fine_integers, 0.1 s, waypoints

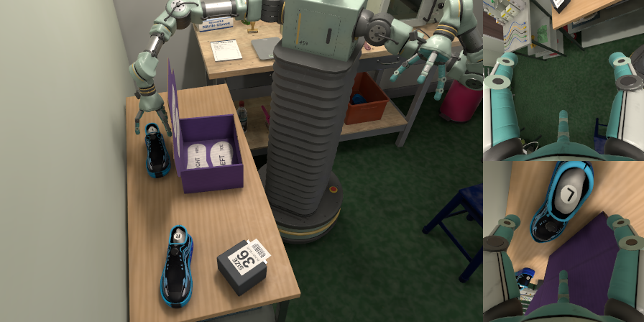R 562 -463 989, 11 15 -98, -68 73 3, 142, tips 0 -79 147, 68 40 146, -68 40 146. L 312 392 1295, 66 -15 -73, -44 -87 -23, 142, tips 0 82 147, 71 -41 147, -71 -41 147. Base. Camera 1393 336 1941, -62 -31 -72, -45 89 -1
56232,-46271,98936,-10916,27662,1516,14193,0,-7876,14666,6842,3965,14643,-6840,3964,14644,31208,39209,129547,-27685,7982,-11293,14210,0,8202,14656,7106,-4110,14653,-7110,-4105,14652,0,0,0

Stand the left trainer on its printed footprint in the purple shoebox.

56301,-46285,98887,-10912,27671,1531,14210,0,-7891,14661,6868,3989,14631,-6866,3989,14632,31180,39196,129577,-27678,7983,-11306,14210,0,8202,14656,7107,-4111,14652,-7110,-4105,14652,7,-20,6
